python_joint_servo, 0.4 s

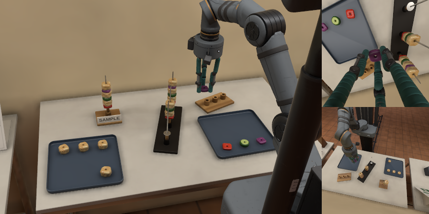R joints 16 -33 33 72 -26 90 -31, 609 80 196, -1 0 -100, -37 93 0, 33. Torso joints 770. Base. Camera -481 524 939, 79 -20 -58, -23 -97 2
arm.servo_j([0.282, -0.579, 0.574, 1.263, -0.457, 1.564, -0.543])
arm.gripper.move(0.033)
torso.move(0.770)
base.move(0.000, 0.000, 0.000)

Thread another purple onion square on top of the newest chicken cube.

arm.servo_j([-0.021, -0.351, 0.742, 0.803, -0.636, 1.952, -0.471])
arm.gripper.move(0.028)
